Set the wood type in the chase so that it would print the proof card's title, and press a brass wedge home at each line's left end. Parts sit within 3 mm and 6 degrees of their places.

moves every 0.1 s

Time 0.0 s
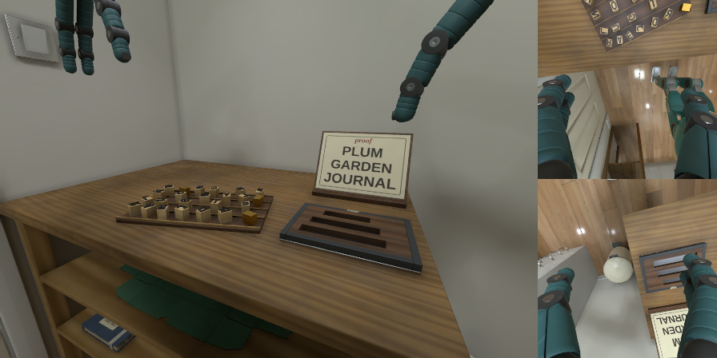C516 R546498299500600499419500558126t500425646i512574647m488574647e596451245 L438481341500600500582500442126t500575645i512426647m488426647e380446300 E535516

hold
R507498498500501500500 L500500493500502500500
R517495496500502500500 L501500483500506500500
R528492493501503499500 L503499471500510500500
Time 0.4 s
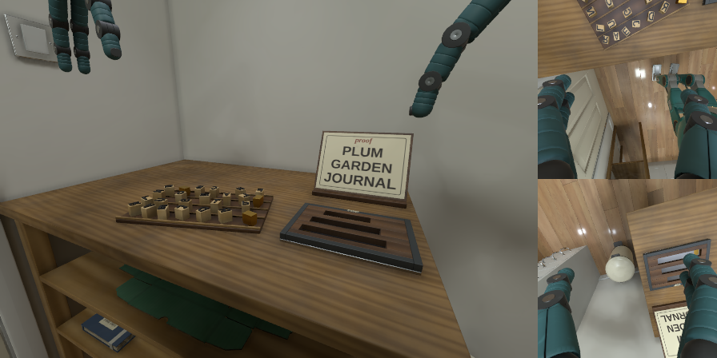C516 R551497297500600499420500560126t500425646i512574647m488574647e598451243 L438481336500600500578500437126t500575645i512426647m488426647e379446299 E535516

R538489490501504499500 L504500460500513500500
R547487488501506499500 L504500451500517500500
R553485486501507499500 L505500445500519500500
R552485486502506499500e519492467 L505500445500519500500
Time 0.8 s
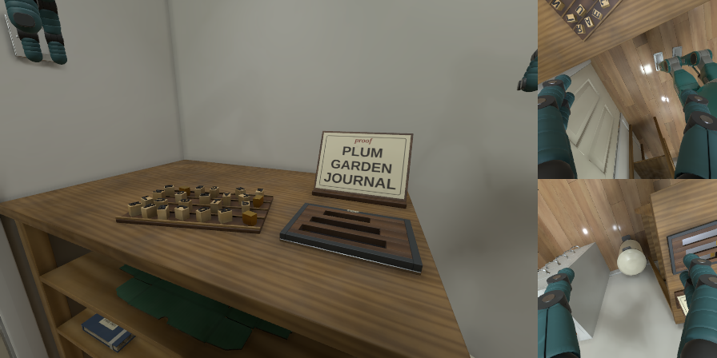C516 R572491292501600501426500567126t500425646i512574647m488574647e607450231 L440481314500600501559501420126t500575645i512426647m488426647e374449294 E535516

R548486488502506499500 L504500449499517500500
R540489490501505498500 L503500458499514500500
R530492492500504499500 L503501468499511500500
R518495496 L502500481499507500500
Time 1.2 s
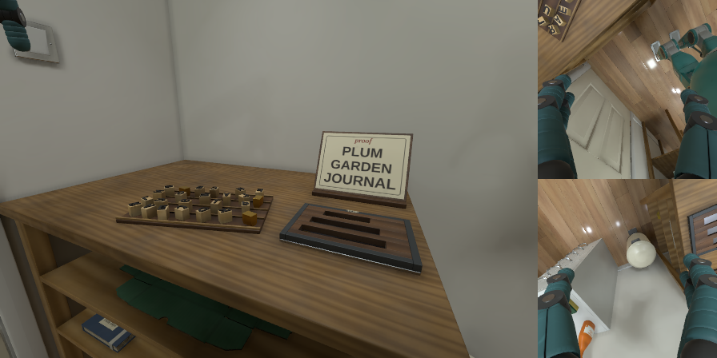C516 R587486288502600503430499572126t500425646i512574647m488574647e612448220 L442481298500600501543501410126t500575645i512426647m488426647e373451293 E535516

R508498499 L501500493
R502500500500500499500 L500500499
hold
R499500500
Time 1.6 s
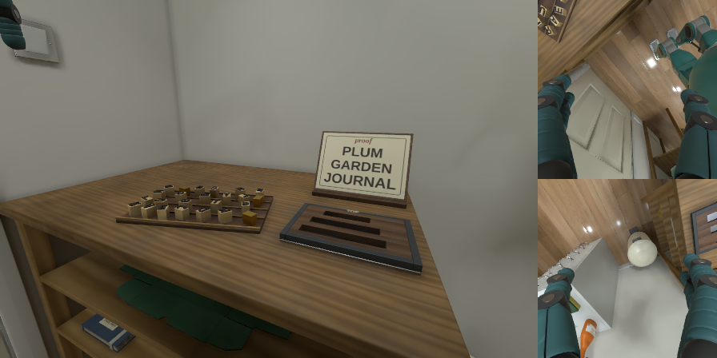C516 R588486288503600503430500572126t500425646i512574647m488574647e613448219 L442481297500600501542501409126t500575645i512426647m488426647e373451293 E535516

B500501503
B501505510
B502511520
B502516530
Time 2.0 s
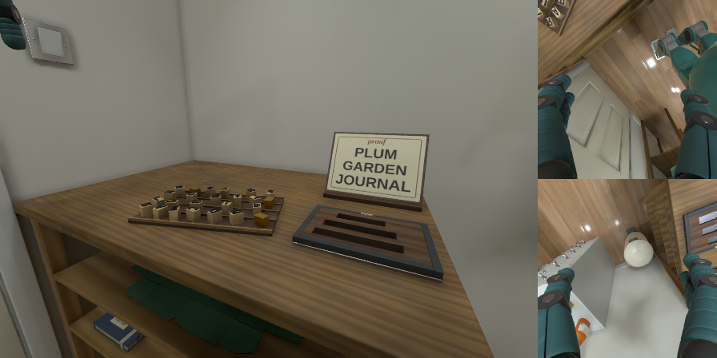C516 R588486288503600503430500572126t500425646i512574647m488574647e613448217 L442481297500600501542501409126t500575645i512426647m488426647e374451294 E535516

B502521540
B503525548
B503529555
B503532561
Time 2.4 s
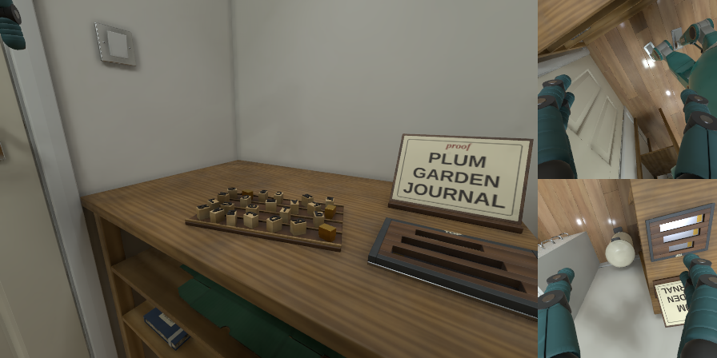C516 R588486288503600503430500572126t500425646i512574647m488574647e614448215 L442481297500600500542501409126t500575645i512426647m488426647e376451294 E535516

B503534565
B504536568
B504537570
B503536570
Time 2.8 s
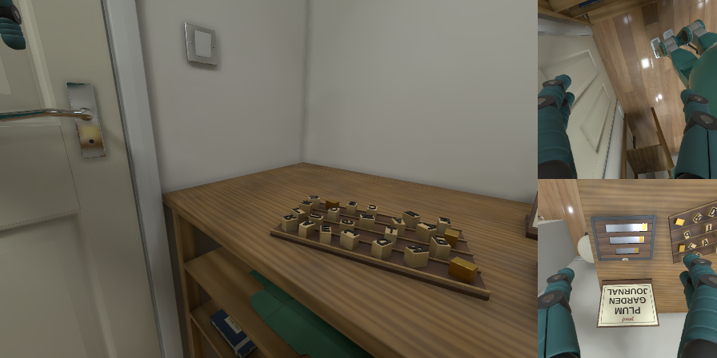C516 R588486288503600503430500572126t500425646i512574647m488574647e614448214 L442481297500600500542500409126t500575645i512426647m488426647e377451294 E535516

B503535568
B503534564
B503532560
B503529555
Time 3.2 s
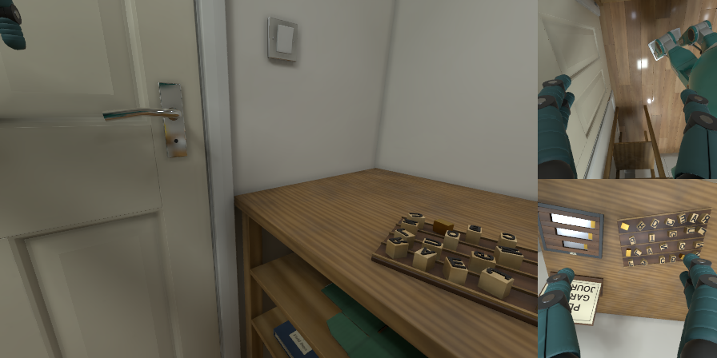C516 R588486288503600503430500572126t500425646i512574647m488574647e614448215 L442481297500600500542500409126t500575645i512426647m488426647e376451294 E535516

B503525548
B502520539
B502515530
B501510520
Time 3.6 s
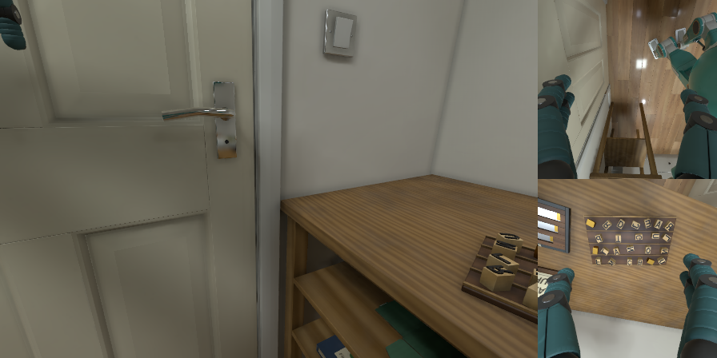C516 R588486288503600503430500572126t500425646i512574647m488574647e613448218 L442481297500600500542500409126t500575645i512426647m488426647e374451293 E535516

B501505510
hold
hold
hold
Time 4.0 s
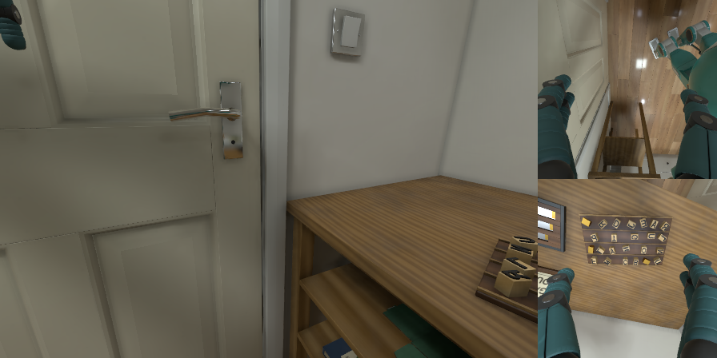C516 R588486288503600503430500572126t500425646i512574647m488574647e612448219 L442481297500600500542500409126t500575645i512426647m488426647e373451293 E535516

hold
hold
hold
hold
E498500
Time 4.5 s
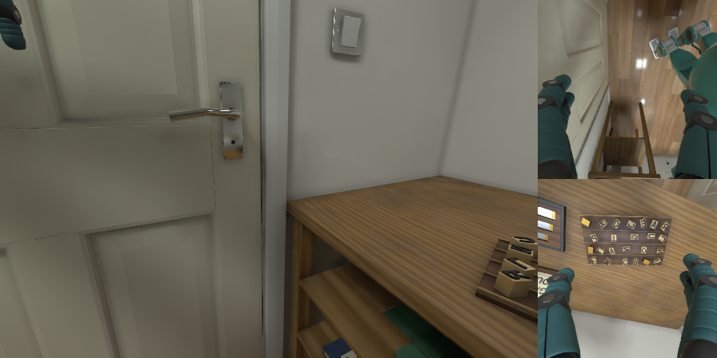C516 R588486288503600503430500572126t500425646i512574647m488574647e612448219 L442481297500600500542500409126t500575645i512426647m488426647e373451293 E535516

E484500
E458500
E426500
E395500
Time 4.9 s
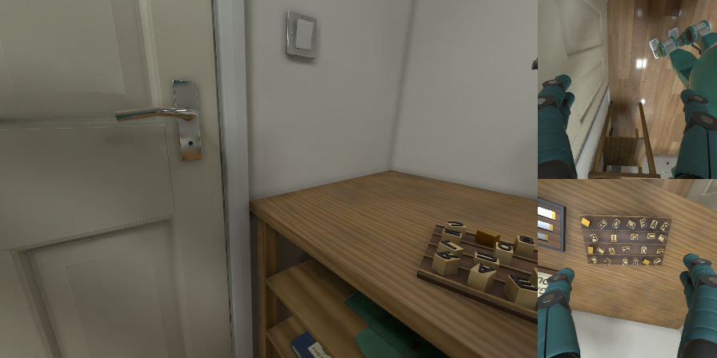C516 R575486305502600504417500556126t500425646i512574647m488574647e612448242 L429481284500600500559500419126t500575645i512426647m488426647e363451266 E524516

E370500
E352500
E344500
E346500
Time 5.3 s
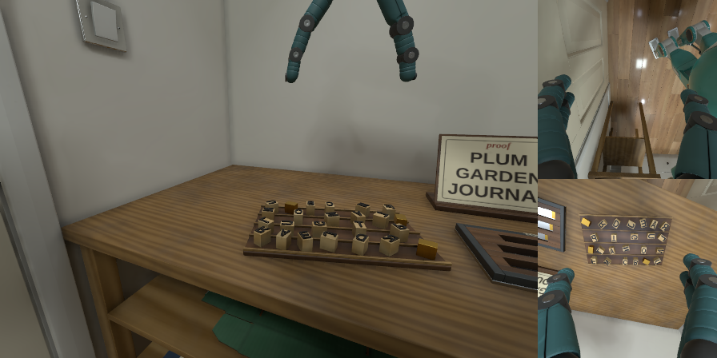C516 R515486335500600504400500496126t500425646i512574647m488574647e583448307 L410481233500600500595500470126t500575645i512426647m488426647e367451179 E488516

E357500
E378500
E407500
E441500
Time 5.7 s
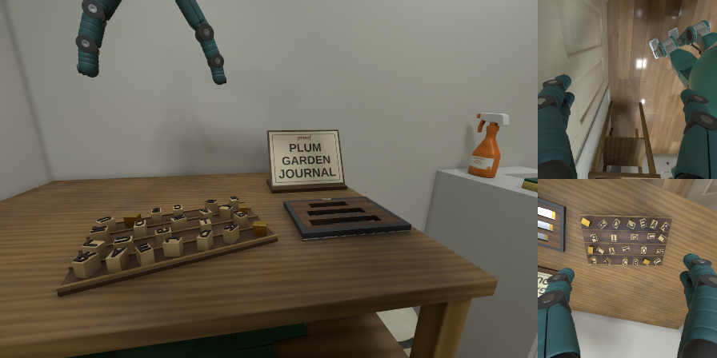C516 R461486330498600504415500448126t500425646i512574647m488574647e533448339 L420481189500600500598500521126t500575645i512426647m488426647e409451121 E458516

hold
hold
hold
hold
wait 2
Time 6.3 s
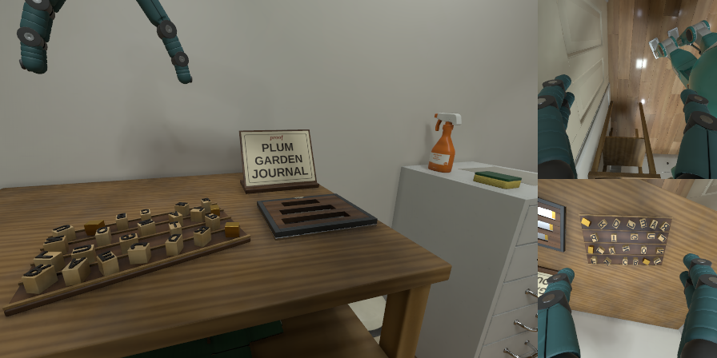C516 R454486327498600504419500442126t500425646i512574647m488574647e526448341 L423481184500600500596500527126t500575645i512426647m488426647e417451115 E454516

R500502500t500501500i500499500m500499500
R500503500t500510500i500490500m500490500
R499505500500501500500t500512500i500488500m500488500
R499506500t500511499i500489499m500489499
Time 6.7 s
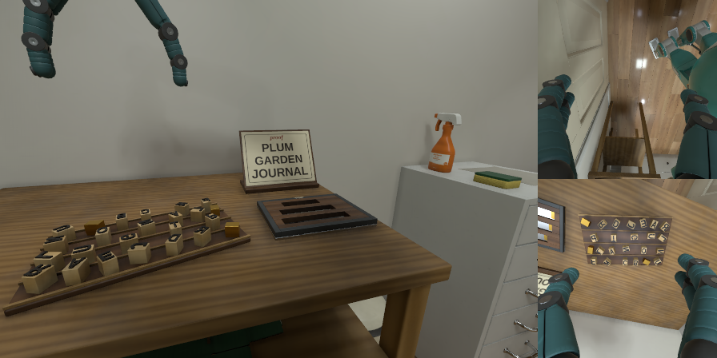C516 R454487327498600504418500443114t500433646i512565647m488565647e526448341 L423481184500600500596500527126t500575645i512426647m488426647e417451115 E454516

R499508500500501500500t500508499i500490499m500490499
R499509500t500506500i500489500m500489500
R498510500500501500500t500506500i500488500m500488500
R498511500499502500500t500506500i500488500m500488500
